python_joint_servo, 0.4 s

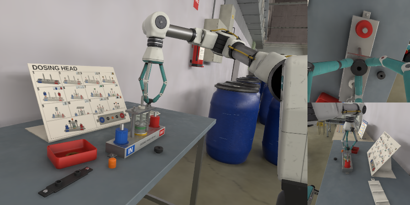R joints 123 40 -103 95 -68 90 70, 527 -107 162, 0 5 -100, -96 28 2, 26, tips 0 -18 199, 17 10 198, -17 10 199. Torso joints 256. Base. Camera 113 584 308, 48 -85 -19, -86 -51 9
arm.servo_j([2.152, 0.699, -1.794, 1.666, -1.192, 1.578, 1.217])
arm.gripper.move(0.026)
arm.move_thumb(0.000, -0.018, 0.199)
arm.move_index(0.017, 0.010, 0.198)
arm.move_middle(-0.017, 0.010, 0.199)
torso.move(0.256)
base.move(0.000, 0.000, 0.000)

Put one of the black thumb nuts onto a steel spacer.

arm.servo_j([2.228, 0.686, -1.904, 1.670, -1.137, 1.517, 2.225])
arm.gripper.move(0.011)
arm.move_thumb(0.000, -0.006, 0.195)
arm.move_index(0.001, 0.003, 0.192)
arm.move_middle(0.000, 0.000, 0.193)
